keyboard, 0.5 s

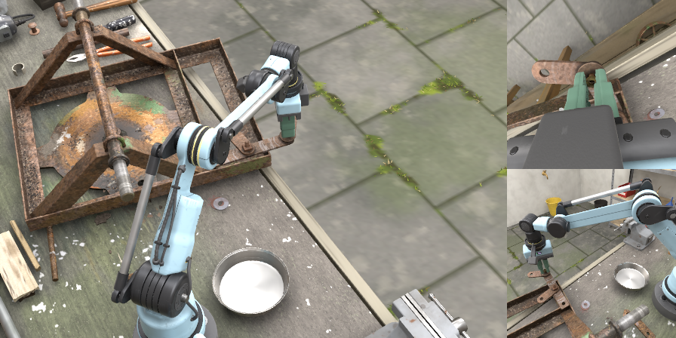R 6 1212 1136, 0 100 0, 10 0 -99, 12. Camera 1299, -4 76 64, 100 6 0

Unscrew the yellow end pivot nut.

> q63 x12
